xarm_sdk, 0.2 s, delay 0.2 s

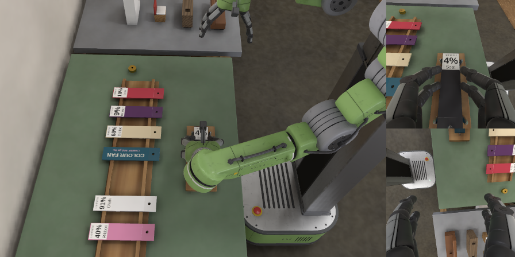R 344 -168 212, 10 9 -99, 99 -5 9, 126, tips 18 -74 147, 18 74 147, -18 74 147, -18 -74 147. L 421 142 64, -2 -69 -72, -100 3 0, 34, tips 18 25 146, 18 -25 146, -18 -27 147, -18 27 147. Base. Camera 476 651 931, -3 -55 -84, -100 2 3
right.set_servo_cartesian([343.7, -167.8, 211.9, 174.7, -5.5, 87.6])
right.set_gripper_position(850)
right.move_thumb(18.4, -73.9, 146.7)
right.move_index(18.4, 73.6, 146.7)
right.move_middle(-18.4, 73.7, 146.7)
right.move_ring(-18.4, -73.7, 146.7)
left.set_servo_cartesian([420.9, 142.1, 64.1, 179.9, -43.8, -91.4])
left.set_gripper_position(227)
left.move_thumb(18.4, 24.8, 146.3)
left.move_index(18.4, -24.9, 146.4)
left.move_middle(-18.4, -26.8, 146.7)
left.move_ring(-18.4, 27.2, 146.9)
base.move(0.0, 0.0, 0.0)

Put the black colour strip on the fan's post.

right.set_servo_cartesian([343.9, -167.9, 211.8, 174.6, -5.5, 87.6])
right.move_ring(-18.4, -73.6, 146.7)
left.set_servo_cartesian([420.6, 142.1, 39.3, 179.9, -43.8, -91.4])
left.set_gripper_position(229)
left.move_thumb(18.4, 24.9, 146.3)
left.move_index(18.4, -24.5, 146.7)
left.move_middle(-18.4, 1.1, 136.8)
left.move_ring(-18.4, -1.4, 136.4)
base.move(0.1, 0.0, 0.0)
